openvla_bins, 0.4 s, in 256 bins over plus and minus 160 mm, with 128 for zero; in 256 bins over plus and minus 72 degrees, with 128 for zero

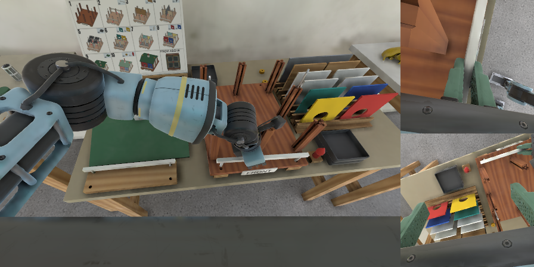R 398 -130 163, 0 56 83, -100 0 0, 110. L 173 77 523, 42 47 77, 11 82 -56, 11. Base. Head 0 56. Camera 1311, 0 -57 -82

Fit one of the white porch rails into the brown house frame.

128 128 128 128 128 128 255 127 132 134 127 133 124 1 128 128 128 128 128
